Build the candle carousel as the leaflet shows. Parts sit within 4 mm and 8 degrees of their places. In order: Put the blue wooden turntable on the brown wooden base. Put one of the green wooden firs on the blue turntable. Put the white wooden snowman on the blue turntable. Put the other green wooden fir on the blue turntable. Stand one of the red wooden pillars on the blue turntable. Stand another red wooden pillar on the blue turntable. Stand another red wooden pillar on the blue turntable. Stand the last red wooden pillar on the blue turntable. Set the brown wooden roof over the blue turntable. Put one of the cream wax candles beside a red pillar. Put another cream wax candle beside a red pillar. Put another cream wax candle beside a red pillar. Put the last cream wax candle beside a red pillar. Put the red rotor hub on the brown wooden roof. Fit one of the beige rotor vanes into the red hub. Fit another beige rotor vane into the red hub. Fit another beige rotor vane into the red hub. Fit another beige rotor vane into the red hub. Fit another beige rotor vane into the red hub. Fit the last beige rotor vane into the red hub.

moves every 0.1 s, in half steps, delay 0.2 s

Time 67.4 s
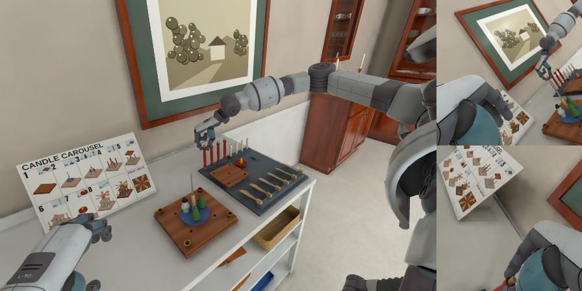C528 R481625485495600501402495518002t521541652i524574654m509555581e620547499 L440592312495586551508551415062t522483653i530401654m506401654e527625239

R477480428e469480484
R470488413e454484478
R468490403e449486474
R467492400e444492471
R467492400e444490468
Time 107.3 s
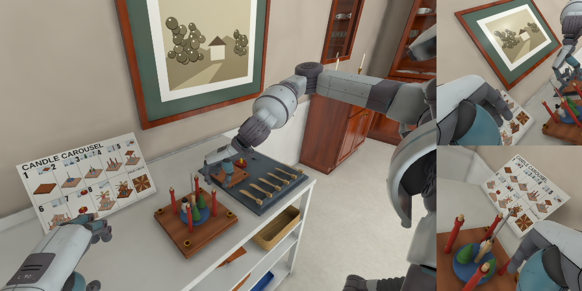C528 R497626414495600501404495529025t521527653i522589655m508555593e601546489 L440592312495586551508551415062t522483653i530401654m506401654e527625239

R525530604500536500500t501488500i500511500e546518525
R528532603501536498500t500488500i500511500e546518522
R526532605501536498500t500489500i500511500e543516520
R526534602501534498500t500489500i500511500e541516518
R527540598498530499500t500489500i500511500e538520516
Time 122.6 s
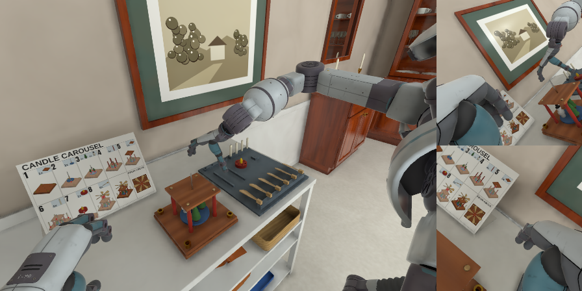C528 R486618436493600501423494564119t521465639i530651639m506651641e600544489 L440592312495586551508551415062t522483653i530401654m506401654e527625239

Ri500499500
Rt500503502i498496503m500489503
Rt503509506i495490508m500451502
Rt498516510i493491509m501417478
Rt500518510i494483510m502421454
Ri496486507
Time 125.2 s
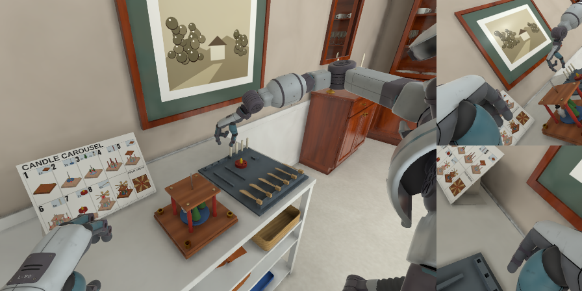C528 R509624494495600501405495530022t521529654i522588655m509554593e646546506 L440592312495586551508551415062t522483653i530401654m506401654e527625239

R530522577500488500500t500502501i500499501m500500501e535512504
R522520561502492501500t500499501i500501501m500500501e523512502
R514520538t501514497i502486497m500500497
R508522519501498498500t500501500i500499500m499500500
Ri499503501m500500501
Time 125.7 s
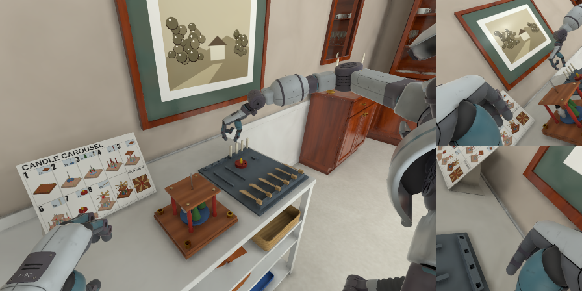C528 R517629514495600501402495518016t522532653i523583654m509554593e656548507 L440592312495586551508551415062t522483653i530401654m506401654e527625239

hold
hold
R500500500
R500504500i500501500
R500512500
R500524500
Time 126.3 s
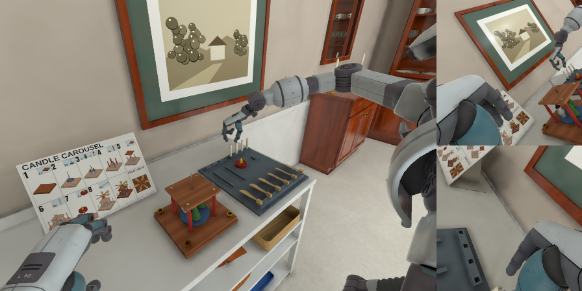C528 R517631515496600501402496518015t521533653i523583655m509554593e656550507 L440592312495586551508551415062t522483653i530401654m506401654e527625239

R499536502
R499544502
R500538500e493512500
R500528500e496506499
hold
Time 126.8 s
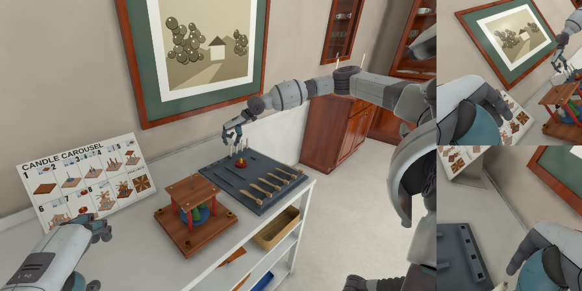C528 R517638515496600501402496518016t521533653i523583655m509555593e655553507 L440592312495586551508551415062t522483653i530401654m506401654e527625239

hold
hold
Rt500502500i500498500
Rt500505500i500495500
Rt500505500
Rt500505500i501495500
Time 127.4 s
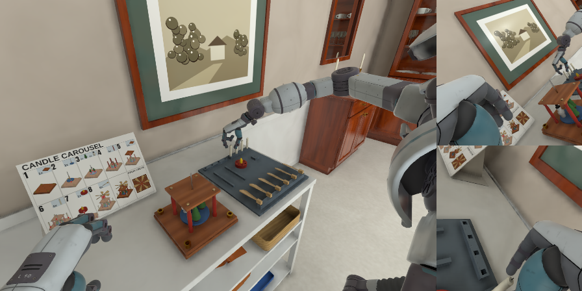C528 R517642516496600501402496518015t521533653i523583655m509554593e654554507 L440592312495586551508551415062t522483653i530401654m506401654e527625239

Rt500504500i501495500
Rt500504500i501495500
Rt500504500i501495500
Rt500505500i500495500
Rt499500500i500499500
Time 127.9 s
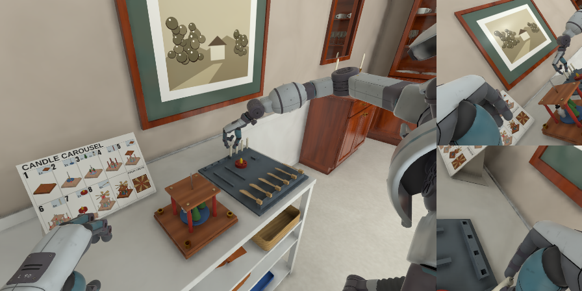C528 R517642516496600501402496518004t522540653i524575655m509554593e654554507 L440592312495586551508551415062t522483653i530401654m506401654e527625239

Rt500505498i500494498m500500499
R500502500t501511496i502489496m500499496
Rt502516495i503485495
Rm500500496
Ri502486495m500500496
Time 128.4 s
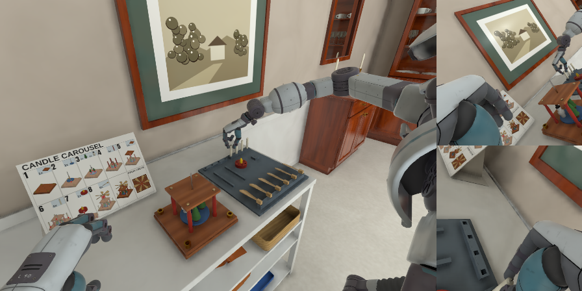C528 R517642516496600501402496518000t521542653i524572655m509554592e654554507 L440592312495586551508551415062t522483653i530401654m506401654e527625239

Rm500500496
Rm500500496
hold
R500498500m500500496
R500486500
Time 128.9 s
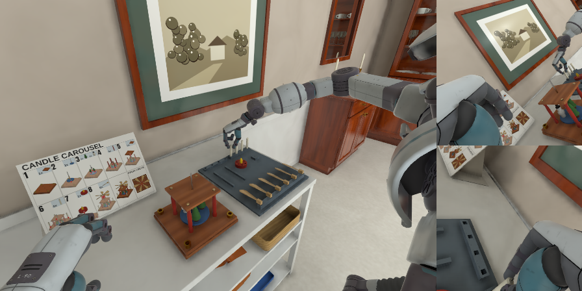C528 R517642516496600501402496518000t520543653i524571655m509554585e654554507 L440592312495586551508551415062t522483653i530401654m506401654e527625239

R498474496t503515495m500500496
R489466484499498502500
R478466466500494500500
R460474443500490500500t504514496m500502498e461484496
R446482425500484500500e448486493
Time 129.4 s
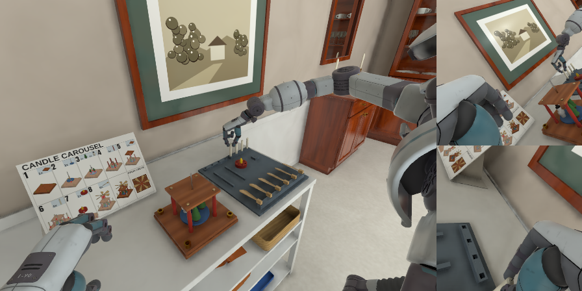C528 R516637514495600501402495517000t520543653i524572655m509554580e654553507 L440592312495586551508551415062t522483653i530401654m506401654e527625239

R439488414500480500500e442496491
R439492412500478500500e436502489
R439492412500478500500e435500486
R438492413500476500500e430502483
R438492413500474500500e432506481
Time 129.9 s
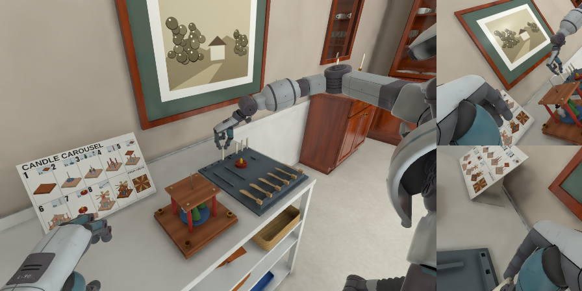C528 R503633495496600500400496503000t521543653i524571655m509556578e641551505 L440592312495586551508551414062t522483653i530401654m506401654e527625239

R439496412500472500500e427508478
R439496412500472500500e426512475
R436490412499472502500e424512471
R439496412498472499500e428518469
R437494410500472500500e425520464
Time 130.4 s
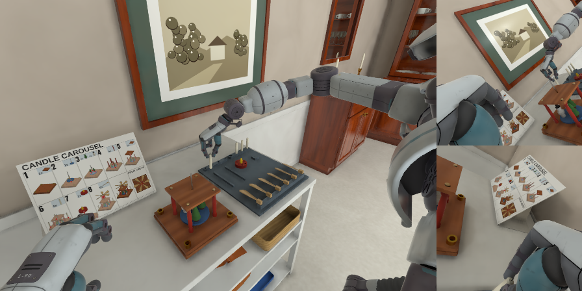C528 R486631472496600500402496479000t521543653i524571655m509556578e622552500 L440592312495586551508551414062t522483653i530401654m506401654e527625239

R439496412500472500500e423522460
R436492412499472502500e424520455
R439494412499472502500e422524451
R439494412500472503500e422522447
R439494412502474501500e424520441
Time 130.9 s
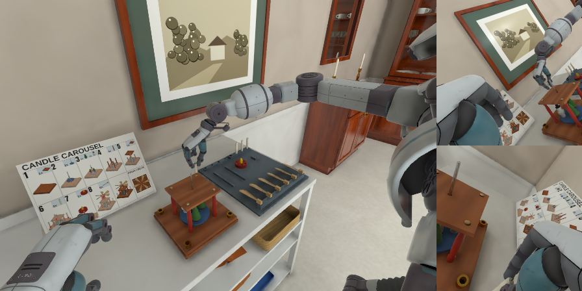C528 R470629449497600498411496455000t521543653i524571655m509556578e602557490 L440592312495586551508551414062t522483653i530401654m506401654e527625239

R439494412500476500500e420518433
R437494410500476500500e422518427
R438496413500478500500e423518422
R439498414502480501500e427516418
R444500421502482501500e434512418
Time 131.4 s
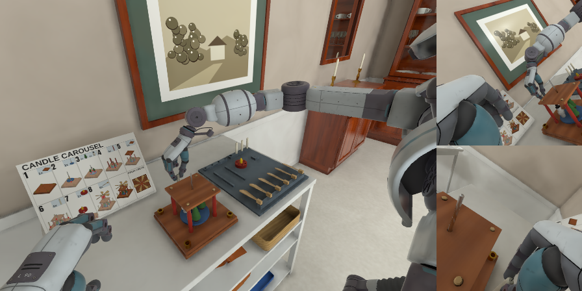C528 R454628426497600498424496435000t521543653i524571655m509556578e581562473 L440592312495586551508551414062t522483653i530401654m506401654e528625239

R453504430500486503500e441510426
R464512448500492500500
R477516470500496500500
R491518488
hold
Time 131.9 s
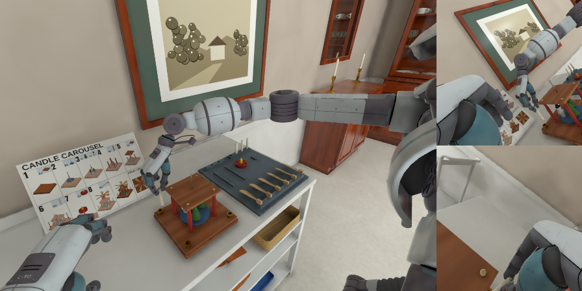C528 R440629406498600498435497424000t521543653i524571655m509556578e565566453 L440592311495586551508551414062t522483653i530401654m506401654e527625239

R502504501t505515495
R500500500
hold
hold
hold
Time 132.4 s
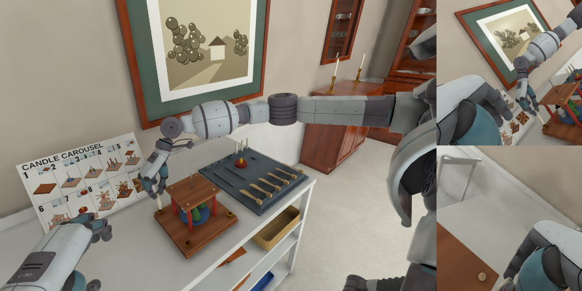C528 R439631405498600497435497424000t522543653i524572655m509556578e564568451 L440592312495586551508551415062t522483653i530401654m506401654e527625239

R500502500499500502500
R500506500
R500508500499500502500
R500510500
R500510500
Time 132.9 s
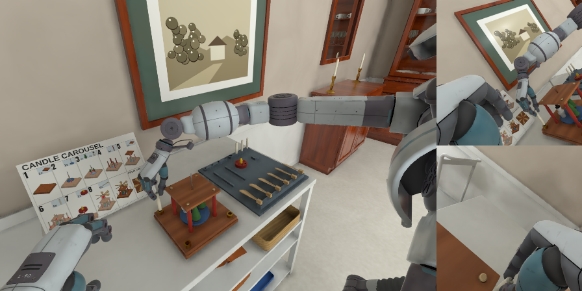C528 R439632405497600497435496424000t522543653i524572655m509556578e564568451 L440592312495586551508551415062t522483653i530401654m506401654e527625239

R500512500
R500510500
R500512500
R500510500t502514496
R501510498
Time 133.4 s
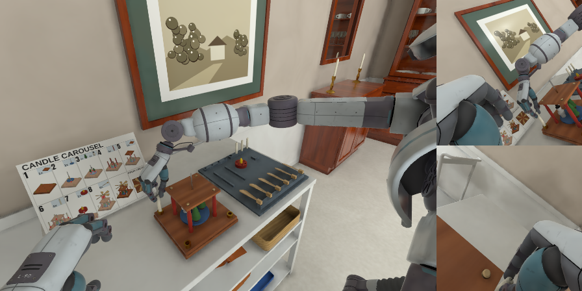C528 R439635405496600497435495424000t522543653i524572655m509556578e564570451 L440592312495586551508551415062t522483653i530401654m506401654e527625239

R501506498
R500504500
hold
hold
Ri502487496
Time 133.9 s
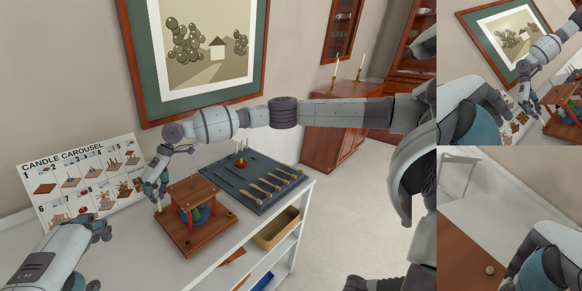C528 R439636405496600497435495424000t522543653i524572655m509556578e564571451 L440592312495586551508551415062t522483653i530401654m506401654e527625239

Rt502507498i501494498
Rt500499500i500500499
Ri500501500
Rt500499500
Rt500499500i500501500
Rt500498500i500501500
